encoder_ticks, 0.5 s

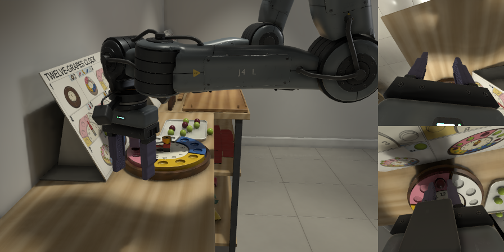R joints 11 -7 -30 73 5 -85 10, 440 -19 58, 0 0 -100, 26 -97 0, 29. L joints -20 -10 15 117 -39 -97 -78, 300 251 123, 0 0 -100, 99 -16 0, 59. Torso joints 669. Base. Camera 14 746 403, 31 -89 -33, -94 -33 0
2167,1974,1712,2878,2110,1077,2158,29,1824,1933,2215,3379,1606,946,1164,59,669,0,0,2048

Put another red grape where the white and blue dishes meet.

2086,2037,1837,3056,2065,999,2070,29,1824,1933,2215,3379,1606,946,1163,59,669,0,0,2048
